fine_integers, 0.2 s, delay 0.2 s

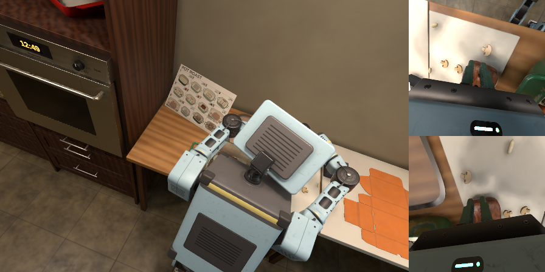R 574 -128 982, 6 -2 -100, 17 -99 3, 15. L 362 -175 992, -7 -31 -95, -19 94 -29, 15. Base. Camera -460 56 2081, 61 19 -77, 46 -87 15
57399,-12752,98181,31087,2656,923,1517,36177,-17460,99221,2789,-29943,4648,1458,0,0,0

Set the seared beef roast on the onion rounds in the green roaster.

57240,-13243,96696,31123,2415,866,1517,36589,-17205,96892,2539,-29982,4748,1458,-14,-3,2
